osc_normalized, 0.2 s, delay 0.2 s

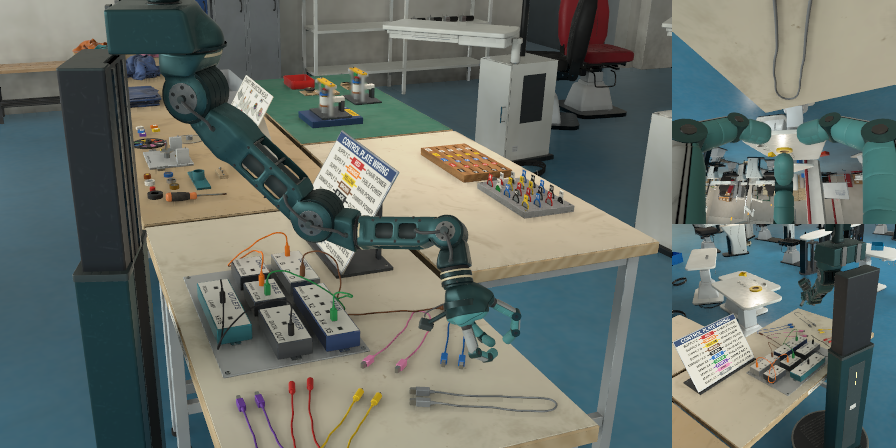R 657 -269 950, 57 -7 -82, 52 81 29, 28, tips 0 -22 137, 19 11 136, -19 11 136. Base. Camera 268 -1580 1744, 5 93 -37, 100 -6 0

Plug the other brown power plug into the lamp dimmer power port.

[0.000, 0.005, 0.002, 0.000, 0.000, 0.000, 0.62, 0.000, 0.000, 0.000, 0.000, 0.000, 0.000, 0.000, 0.000, 0.000, -0.045, -0.001, 0.102]
